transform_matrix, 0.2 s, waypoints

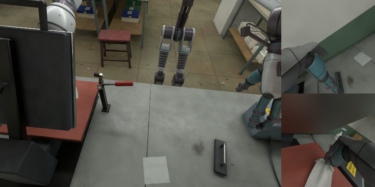R 774 -812 959, 15 -18 -97, 50 -83 23, 0, tips 21 51 154, 30 64 155, 7 62 155. L 858 88 1187, 0 0 -100, -100 0 0, 119, tips 22 14 152, 30 -130 154, 6 -130 154. Camera 1168 -259 1574, -63 -1 -78, -8 99 6
right matrix: 0.853 0.500 0.150 0.774 0.521 -0.834 -0.181 -0.812 0.035 0.233 -0.972 0.959; gripper: 0.000; thumb: 0.021 0.051 0.154; index: 0.030 0.064 0.155; middle: 0.007 0.062 0.155
left matrix: 0.001 -1.000 0.000 0.858 -1.000 -0.001 0.000 0.088 0.000 0.000 -1.000 1.187; gripper: 0.119; thumb: 0.022 0.014 0.152; index: 0.030 -0.130 0.154; middle: 0.006 -0.130 0.154

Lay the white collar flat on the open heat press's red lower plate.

right matrix: 0.853 0.503 0.141 0.778 0.522 -0.828 -0.205 -0.816 0.014 0.249 -0.968 0.946; thumb: 0.024 0.081 0.142; index: 0.029 0.047 0.147; middle: 0.007 0.052 0.149
left matrix: 0.001 -1.000 -0.001 0.858 -1.000 -0.001 -0.001 0.088 0.001 0.001 -1.000 1.186
